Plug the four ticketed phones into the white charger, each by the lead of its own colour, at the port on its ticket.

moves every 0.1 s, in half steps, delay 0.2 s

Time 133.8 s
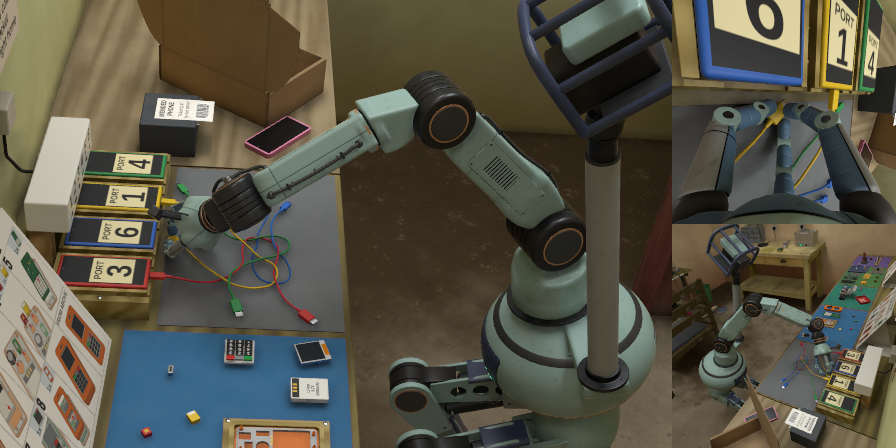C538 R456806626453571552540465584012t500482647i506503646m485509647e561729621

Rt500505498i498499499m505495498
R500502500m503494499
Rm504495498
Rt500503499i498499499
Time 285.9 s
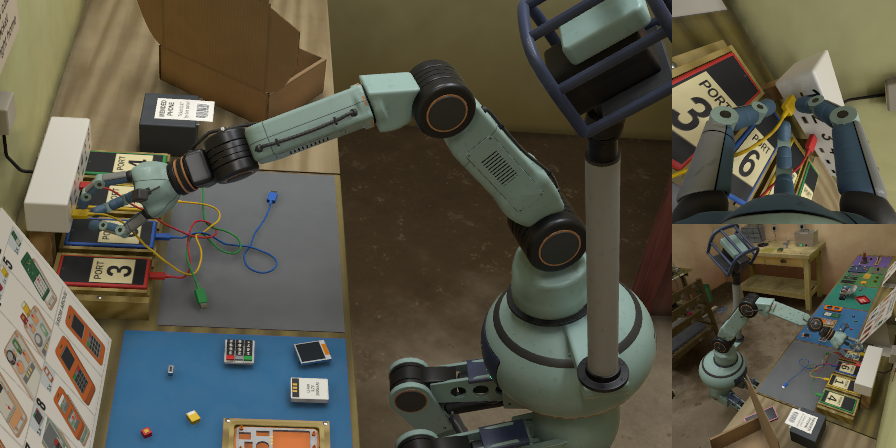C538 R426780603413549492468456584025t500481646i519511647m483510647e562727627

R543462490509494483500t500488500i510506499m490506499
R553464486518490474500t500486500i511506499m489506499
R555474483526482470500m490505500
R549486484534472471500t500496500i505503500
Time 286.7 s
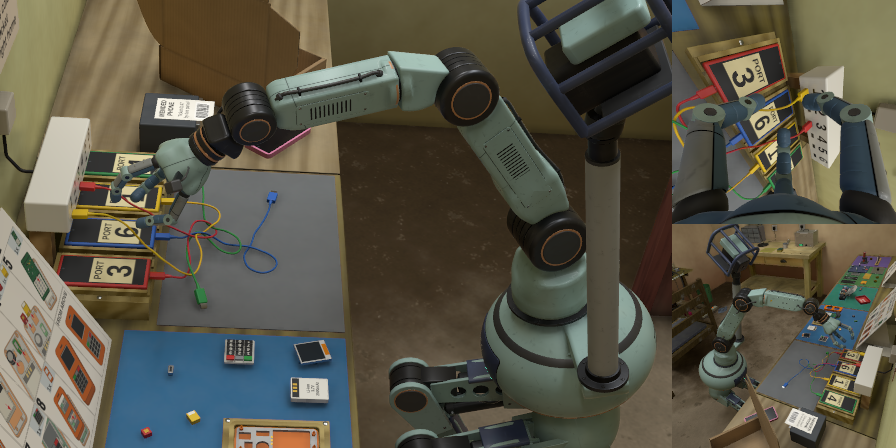C538 R443771598431572493440449561050t500467647i528516646m472516647e570720627

R527510488535456481500
R525510488533454481500
R525510490530452479500
R525512490528452480500
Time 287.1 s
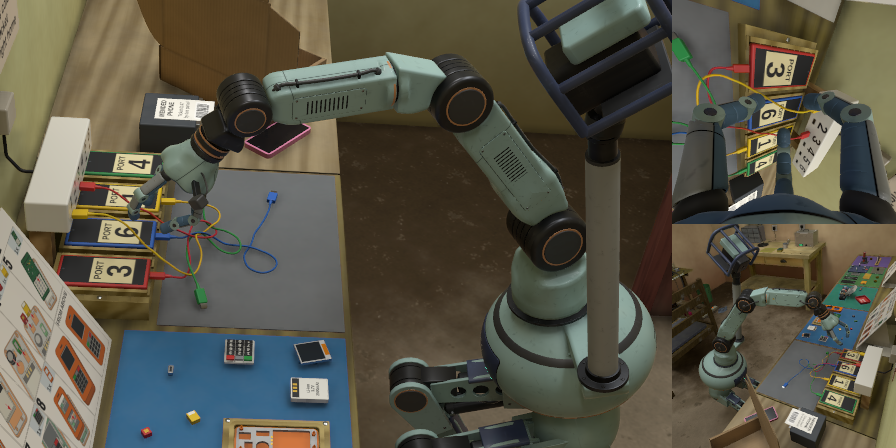C538 R450773596446584495418448524050t500467647i529517646m471516647e567723625

R525514490527450482500
R525516490525448482500
R523514492523448482500
R521516492523448482500
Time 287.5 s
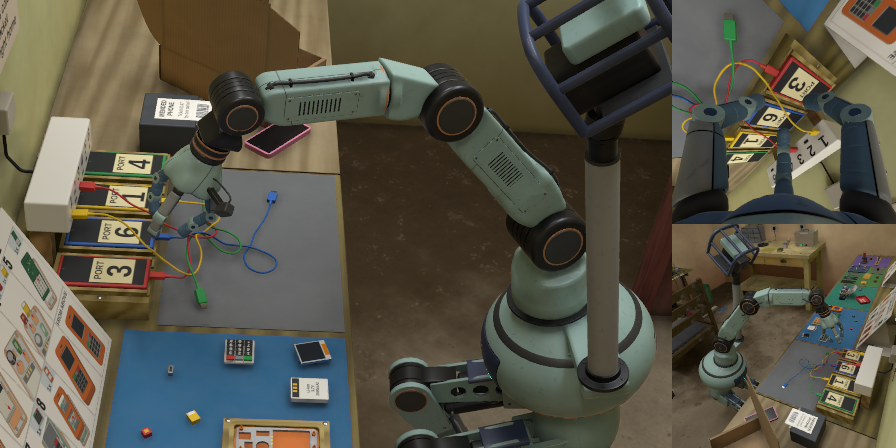C538 R456775593460592497410460481050t500467647i529517646m471516647e563726623

R521518492521448482500
R521520490517446483500
R521520492515444483500
R519522492515444483500
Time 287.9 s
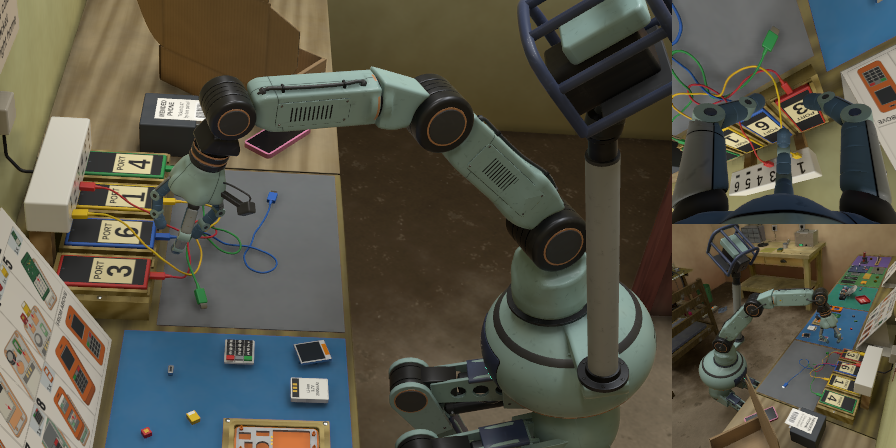C538 R462779592474597500422479441050t500467647i529517646m471516647e559730620

R517524493513444485500
R515528493511444485500
R514530495509444487500
R510536495507444489500
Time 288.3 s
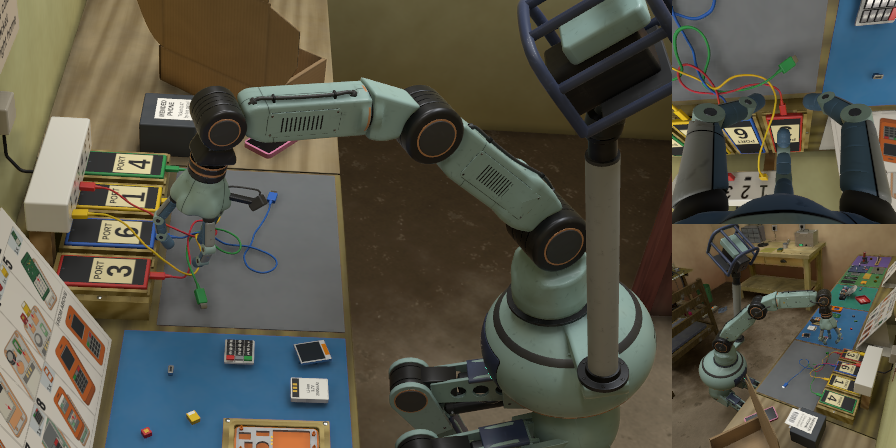C538 R466784590486599501452494412050t500467647i529517646m471516647e556734618

R508536495505452494500
R504536496504462496500
R500532498502474498500
R496524500502486500500
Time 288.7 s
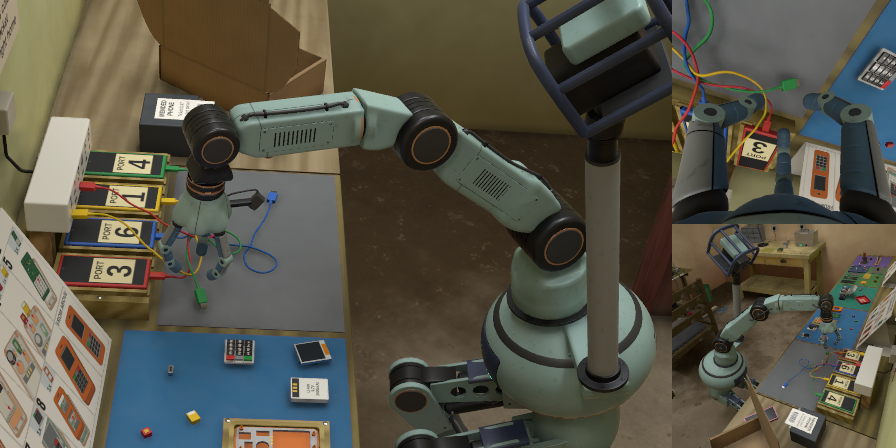C538 R469791589493600503491502400050t500467647i529517646m471516647e554736617

R498512500500494500500
R500504498500498500500
hold
R500500500
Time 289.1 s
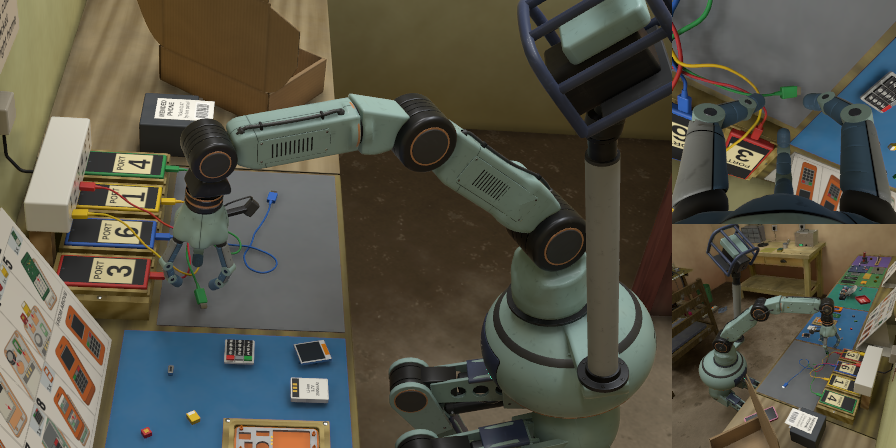C538 R469797588494600503505503400050t500467647i529517646m471516647e554737617

hold
R500502500t500504500i496498500m504498500
R502508500498500498500
R504516502498500494500t500501500i499499500m502499500
R504522502495500492500t500506498i493496498m508495497
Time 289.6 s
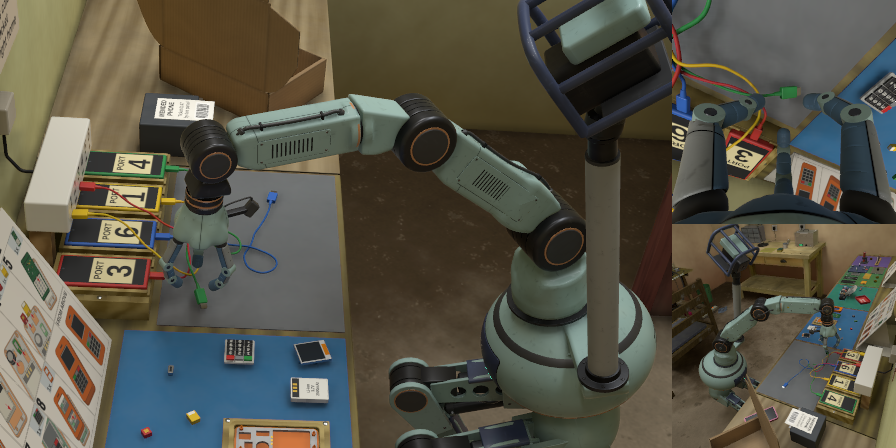C538 R469797588494600503505504400048t500468647i528516646m472516647e554737617

R504524500496500494500t500503499i497498499m504498499
R504524500498500496500t500507498i492495497m508496497
R502522502500500496500t500498501i502501501m497502501
R500522502
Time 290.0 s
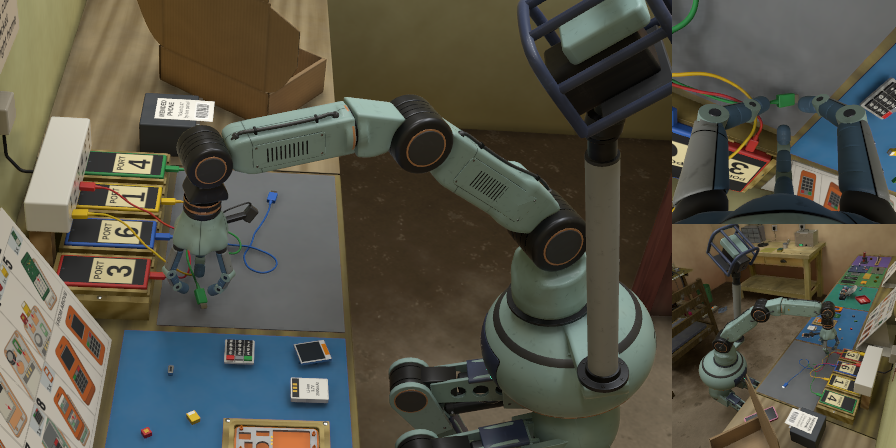C538 R470801588498600500505500400035t500474645i522513645m479512645e553738617

R500518500t500496502m495503502
R500512500
R500508500
hold
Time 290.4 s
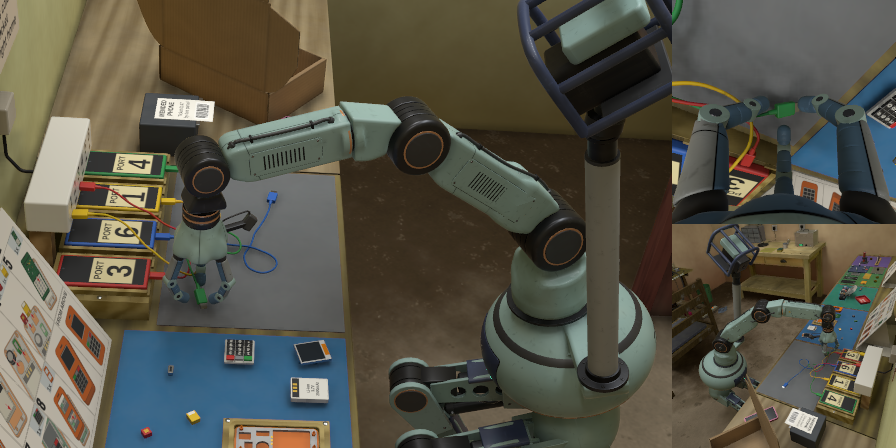C538 R470806589500600500505500400039t500472646i524513646m476514646e552739617

R500500500
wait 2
R500502500
R500504500
R500506500
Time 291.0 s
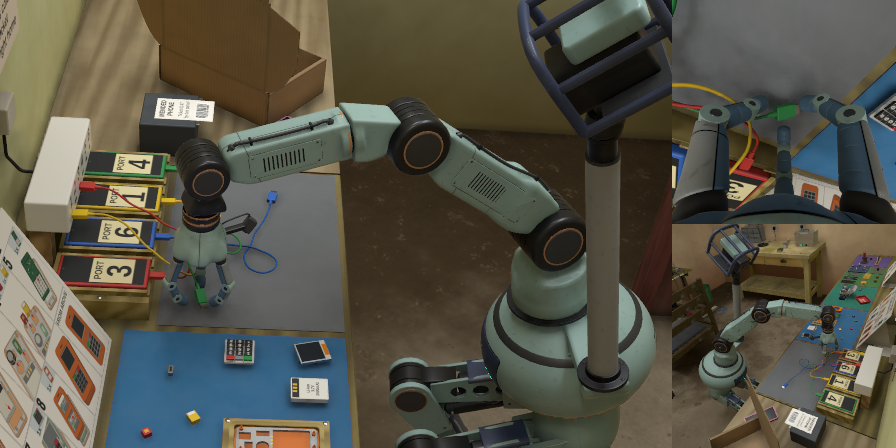C538 R470807589500600500505500400040t500471647i524514646m476514646e552739617

R500508500
R500506500
hold
hold
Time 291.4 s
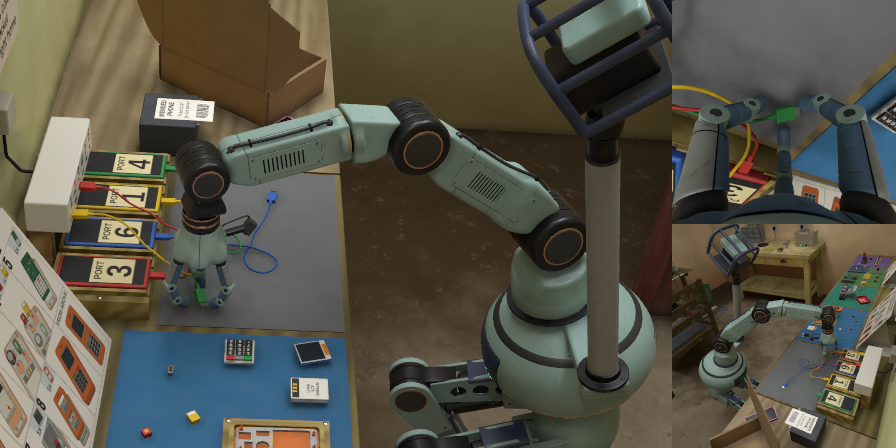C538 R470808589500600500505500400040t500471647i524514646m476514646e552739617

Rt500506499i497498500m504498500
hold
Rt500506500i497498500m504498500
Rt500504500i497498500m504498500
Rt500504500i497498500m504498500
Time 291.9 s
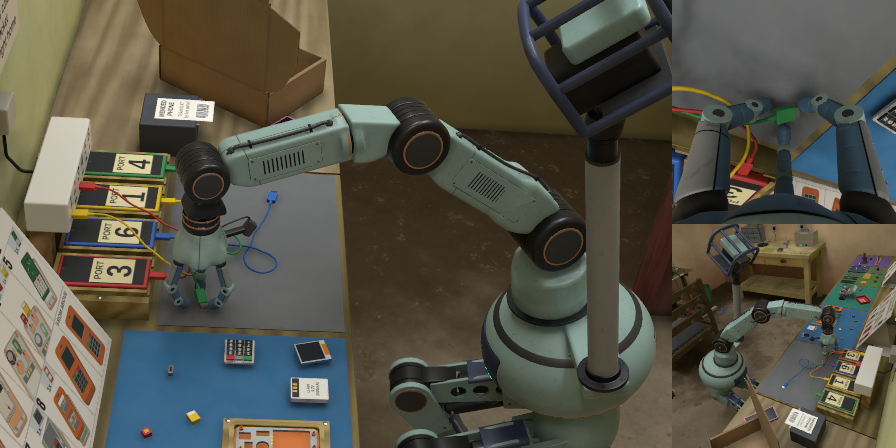C538 R470808589500600500505500400034t500476646i522513646m478513646e552739617

Rt500505500i496498500m504498500
Rt500499500i501501500m504497500
Rt500499500m504497500
Rm504497500
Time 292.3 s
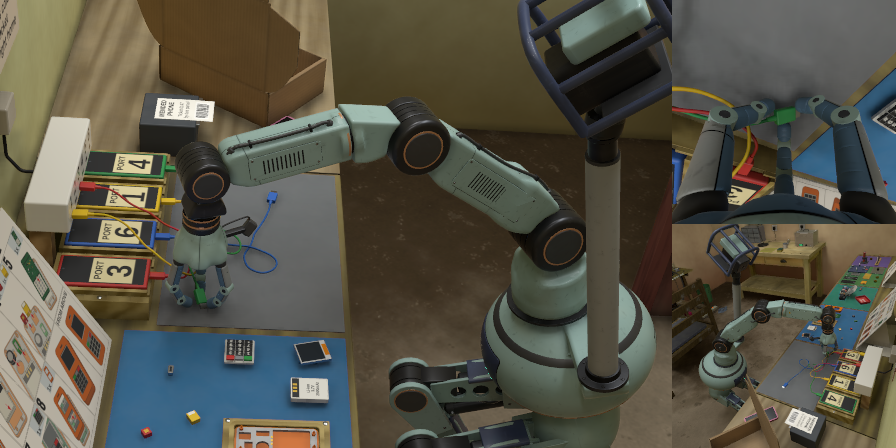C538 R470808589500600500505500400026t500480647i520512647m482510646e552739617

Rm504498500
Rm504498500
Rm505498500
Rt500503499i497498499m503499498
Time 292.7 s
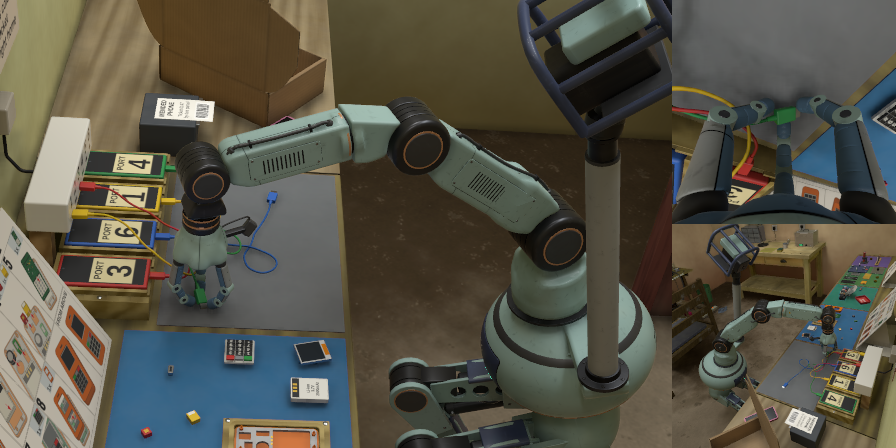C538 R470808589500600500505500400025t500479647i521513646m487507647e552739617

Rt500505498i495497498m504498497
hold
hold
R504500500500498500500t500504499i495497498m504497498
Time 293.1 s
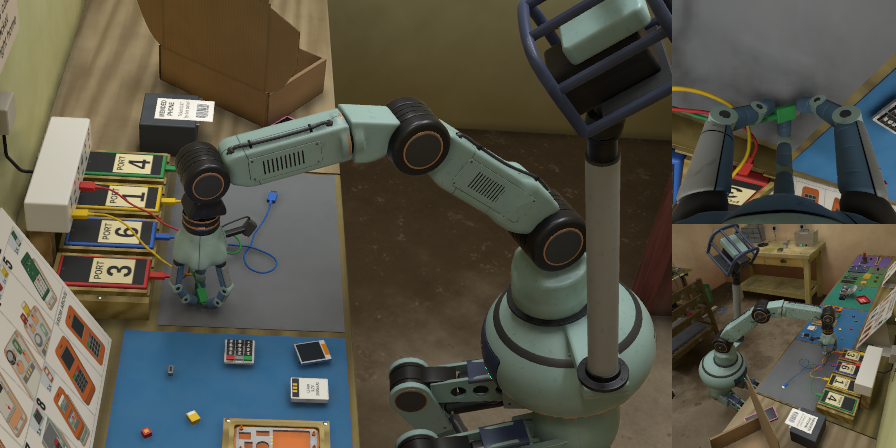C538 R470808589500600500505500400021t500480646i521512646m490506646e552739617

R508500499500496500500t500503499m503498498
R514498501500492500500i496498499m503498499
R522496502500486500500
R528498502500482500500
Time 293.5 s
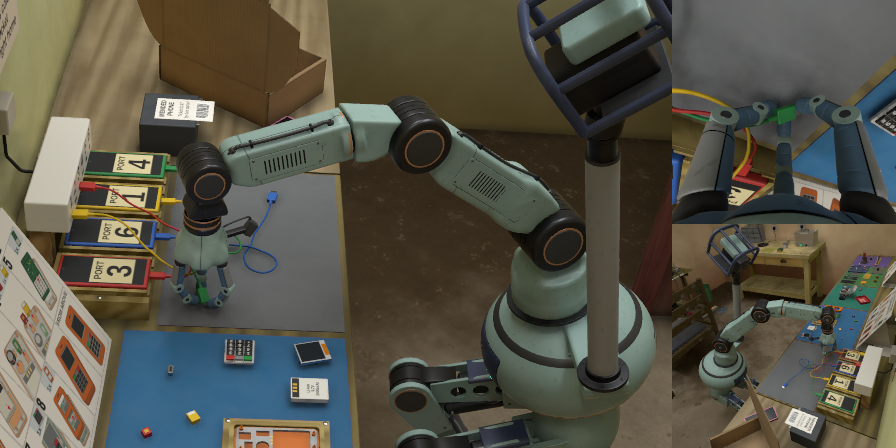C538 R471808589500600500507500400019t500482646i520512646m490506646e553738617

R532498501500480500500
R536500503500478500500
R536502503500476500500
R536502501500476500500
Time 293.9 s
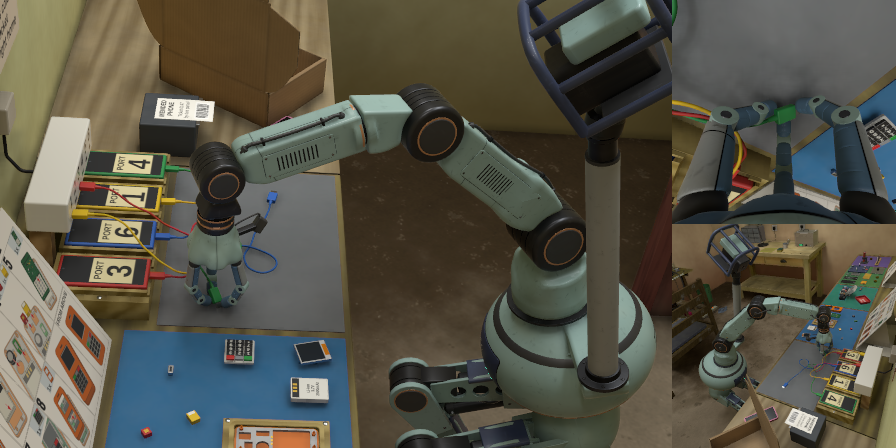C538 R477808589500600500519500402019t500482646i520512646m490506646e557733619

R532500501500480500500
R526500502500484500500
R516500503500490500500
R508500501
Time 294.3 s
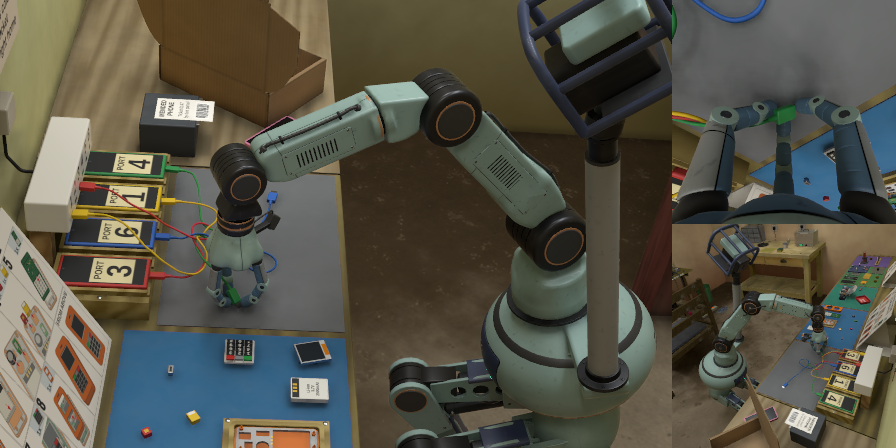C538 R485808589500600500536500407019t500482646i520512646m490505646e564726621

hold
hold
hold
hold
Rt500500499i498498499m501500499
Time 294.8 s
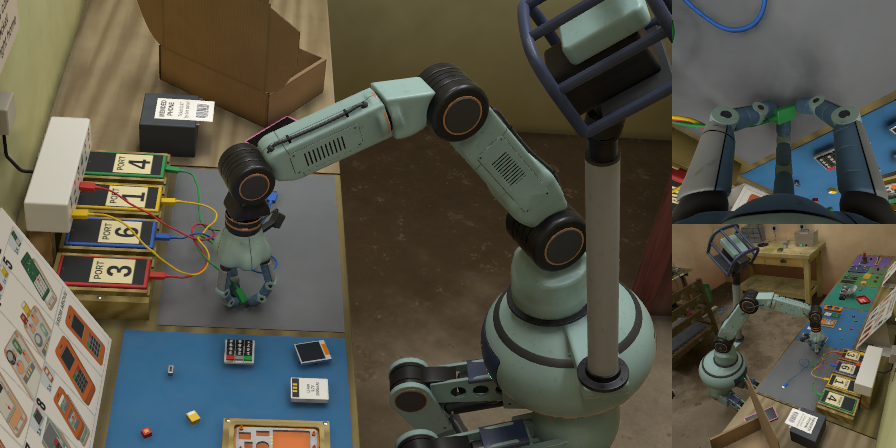C538 R487808590500600500540500408019t500482646i520512646m490505646e565725622

Rt500494501i502501500m493505501
Rt500487501i507504500m484510501
Rt500487501i508505501m483510501
Rt500491500m488507500
hold
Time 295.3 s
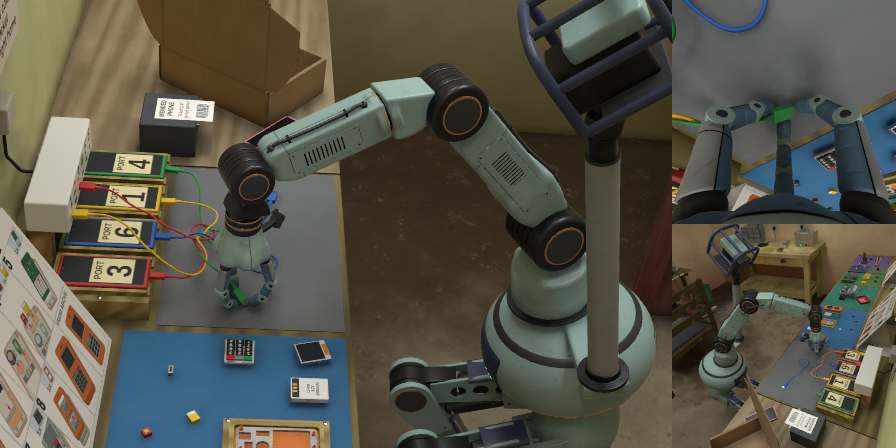C538 R487808590500600500540500408030t500475646i522513646m483510647e565725622

Rt500499500
hold
hold
R500496500
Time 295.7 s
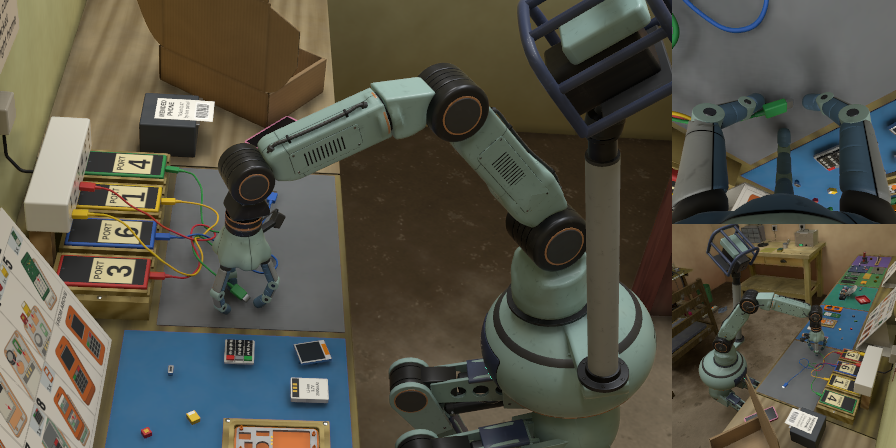C538 R487808590500600500540500408050t500466647i528516647m472516647e565725622

R500490500
R498484500500502500500
R496480502500506500500
R495480506500514502500
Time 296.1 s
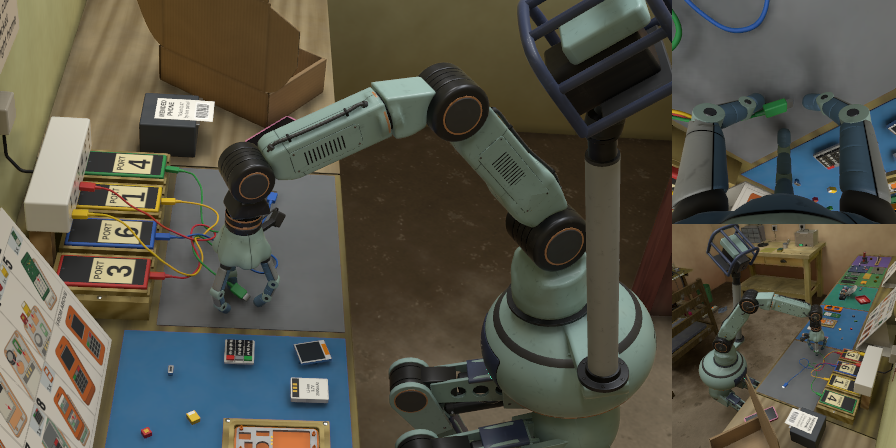C538 R487807590500600500540500408050t500466647i528516647m471516647e565725622

R491484509500522504500
R489488511502528504500
R487490511502532506500
R487492511501532506500
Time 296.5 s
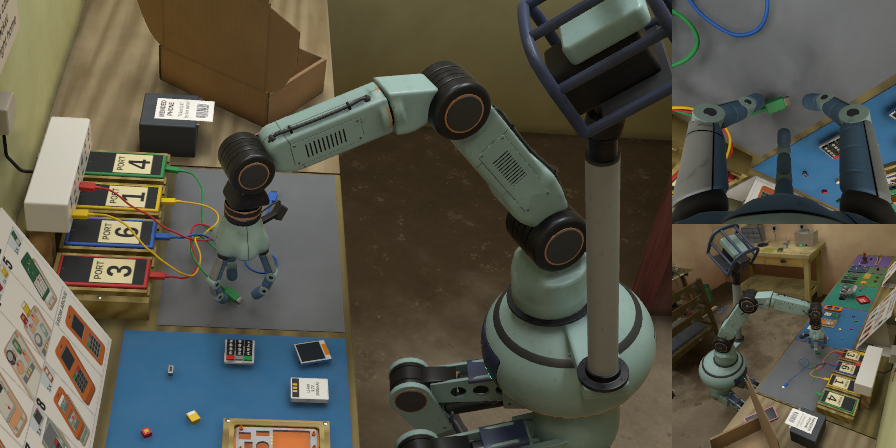C538 R486803591498600500530501405050t500467647i528516647m471516647e566724622

R487494511500528504500
R491496509502520504500
R494498504502512502500
R498498500500506500500
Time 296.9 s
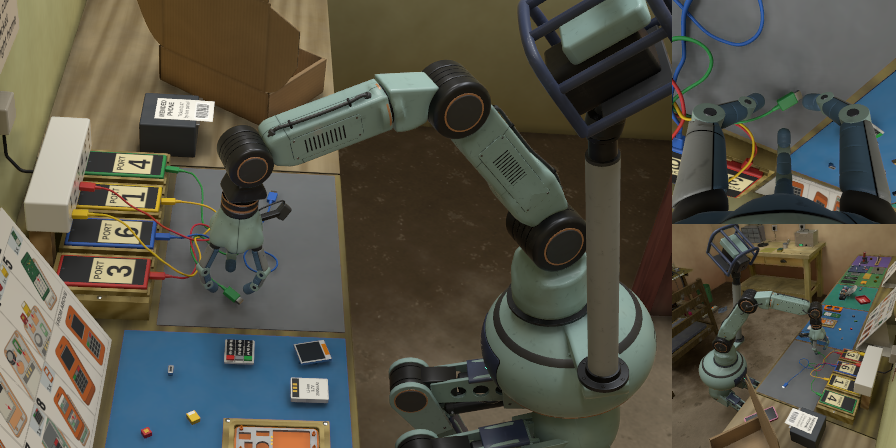C538 R483801593495600502507502400050t500467647i528516647m471516647e566724623

R500500500500502500500
R500500500
hold
hold
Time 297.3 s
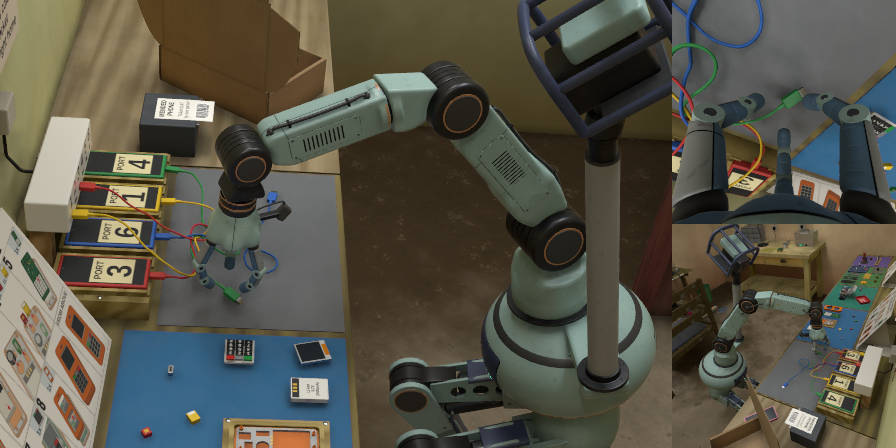C538 R482801594494600503501503400050t500467647i528516647m471516647e566724622

R498502500500498500500
R494506501
R494508501500498500500
R496510500500496500500
R498518500
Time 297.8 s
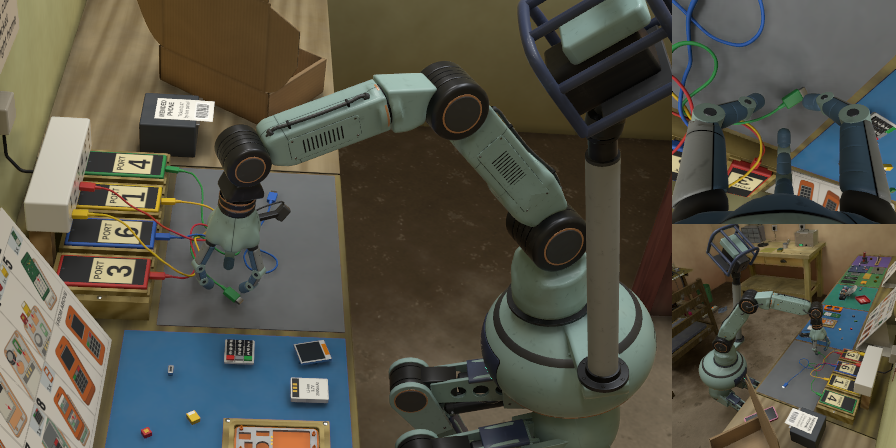C538 R481802594494600503502503400050t500467647i528516647m471516647e565725622

R498524500
R500518500
R500508502
R500504500
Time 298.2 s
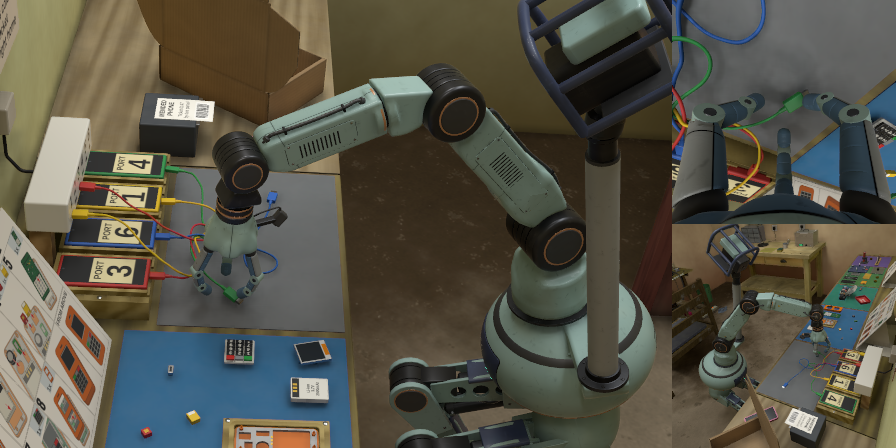C538 R481805594494600503504503400050t500467647i528516647m471516647e564726622

R500504500
R500504500
R500504500t500505500i496497500m505497500
hold
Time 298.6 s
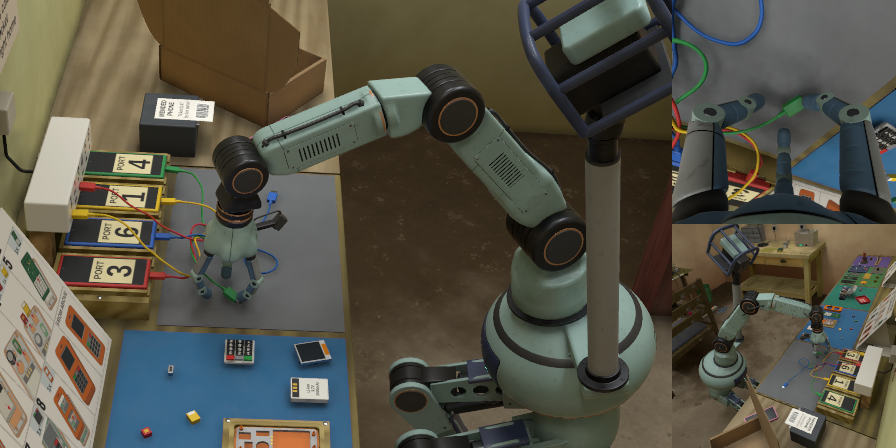C538 R481807594494600503504503400050t500467647i528516647m471516647e564726622

Rt500505500i496497500
R498506500t500505500i495497500m505497500
R498506500500500500500t500505500i499500500m505497500
Rt500505500m505497500
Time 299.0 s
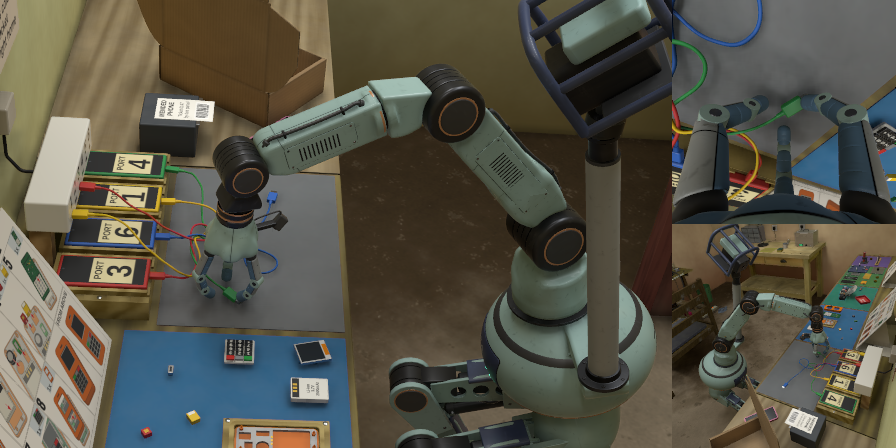C538 R481807594494600503504503400041t500472647i526515647m476514647e564726622

R496506502500500500500t500505500m505497500
Rt500505500m505497500
R498506502500500498500t500505500m505497500
Rt500505500i500500501m505497500
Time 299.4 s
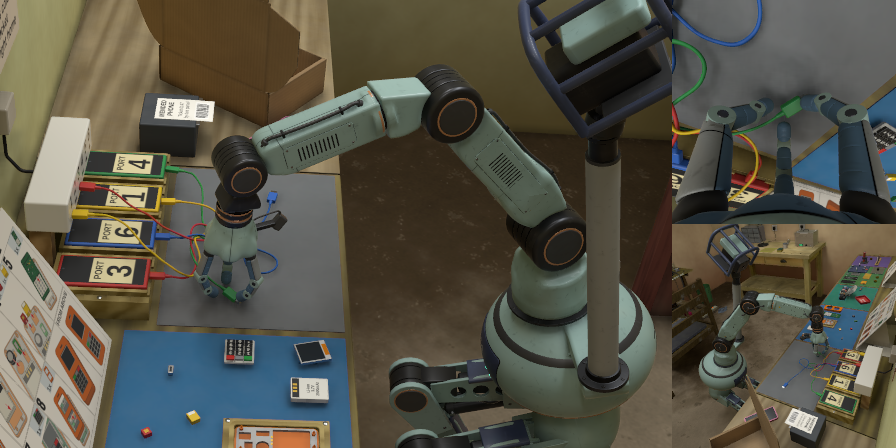C538 R481807594495600502504502400032t500479647i526515646m482510647e564726622

R498506500500500498500t500505500i500500501m505497500
Rt500505500i500500501m505497500
R498506502500500498500t500505500i500501500m505497500
Rt500505500i500501500m501499499
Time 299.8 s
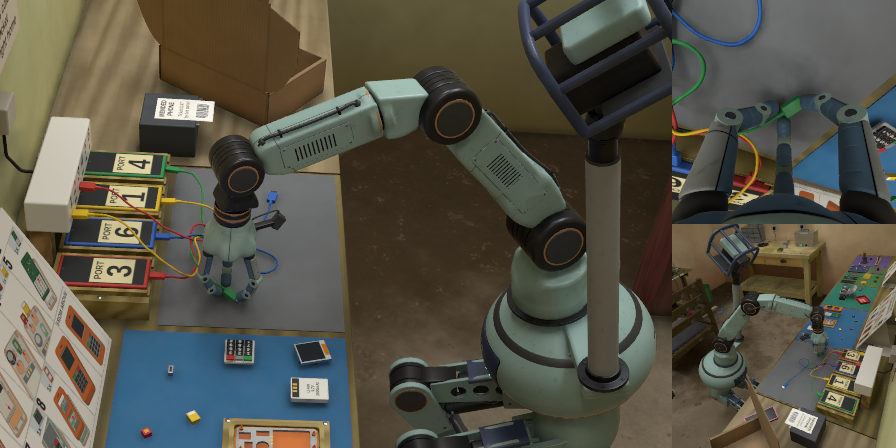C538 R481807594497600502504502400023t500485647i526515647m488507647e563727622

R498506500500500498500t500501499i498499499m503498498
Rt500504498i492495498m508496496
Rt500504497i491495497m509496495
Rm508497496
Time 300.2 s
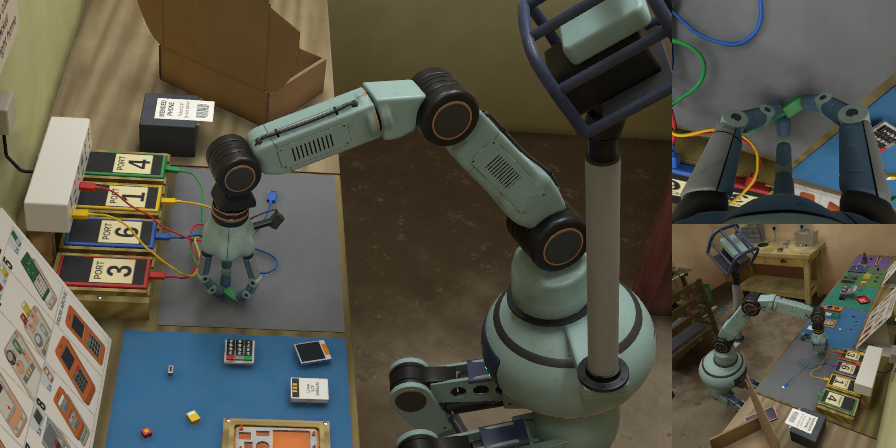C538 R481807594498600501504501400020t500488647i526515646m489506647e562727622

Rt500506497m509496495
Ri492496498m510495495
Rt500507496i491495497m511494494
R500504502
R498498502500502500500
R496490504
